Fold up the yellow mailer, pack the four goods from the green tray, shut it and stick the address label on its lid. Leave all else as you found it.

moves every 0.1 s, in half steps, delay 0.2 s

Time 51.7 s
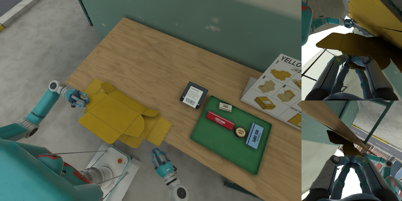C568 R496701257453521585413475458004t500491623i506500624m500509624r495500624e516656149 L402685321587499451510598516000t500506622i508500624m500493621r490500623e313701290

R440526462494504533500 L521456539465500522500t499480486m497525481
R435530480494502531500 L523458541463498522500t499480486m497525481r532500471
R428536505495502528500 L527462544463498522500t499480486m497525480
R424540525495504526500 L528464546465498522500t499480486m497525480
R422542536496502524500 L528468548465498522500t499480486m497525481
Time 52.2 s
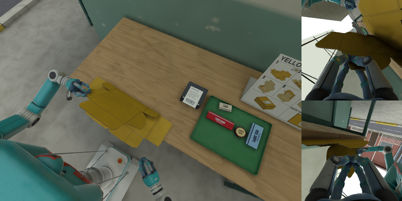C568 R479708248451511586424446464004t500491623i506500624m500509624r495500624e506663140 L408672330587500451491599486000t500506622i508500624m500493621r490500623e317694302

R421544544498502522500 L529474550465498522500t499480486m497525481
R420544548498502522500 L531480554465498522500t499480486m497525481
R425538543496502522500 L531486554465498522500t499480486m497525481
R456522527 L532492557465498522500t499480486m497525481
R486506508 L532498557465498524500t499480486m497525481
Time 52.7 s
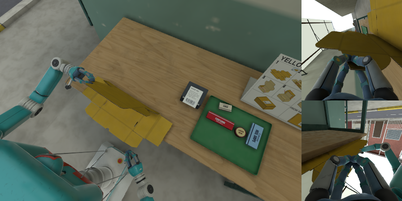C568 R457720259452502588437430467004t500491623i506500624m500509624r495500624e496684148 L415663343587500450476588458000t500506622i508500624m500493621r490500622e325684315

R500500500500500500500 L533504555465498524500t499480486m497525481
L531510551470500521500t499480486m497525481
L527516542476500518500t499480486m497525481
L522520533481498517500t499481486m497525481
Rt500505498 L517522528485498516500t499481486m497525480r532500471
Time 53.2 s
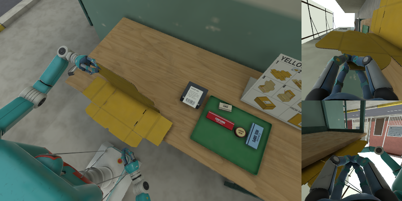C568 R453722261452502588439427468004t500491623i506500624m500509624r495500624e492689151 L423659357587499450464569437000t500506622i508500624m500493621r491500622e336672324

L514524523487500514500t500479485i468500473m500527478r529500477
L510524514
hold
hold
hold
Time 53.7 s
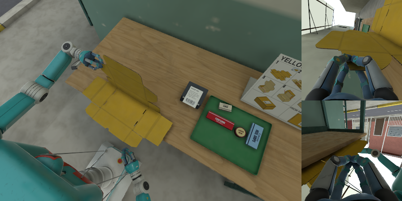C568 R454722261452502588439427468004t500491623i506500624m500509624r495500624e492689151 L427658363587500451461560430000t500506622i508500624m500493621r491500622e344664327

hold
R502498502
hold
R502498500r505500497
R502498500
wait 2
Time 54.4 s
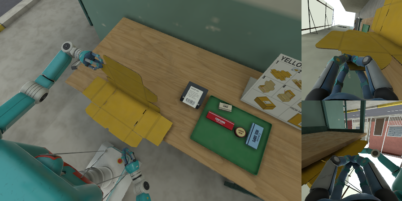C568 R454722261452502588439427468004t500491623i506500624m500509624r495500624e492689151 L427658363587500451461560430000t500506622i508500624m500493621r491500622e344664327

Lt500485490i476500483m500520486r522500485
Lt500495498i492500496m500506497r507500497
Lt500501500i501500500m500499500r499500500
L498524500497500506500t500502500i502500500m500498500r497500500
Lt500503500i503500500m500497500r496500500
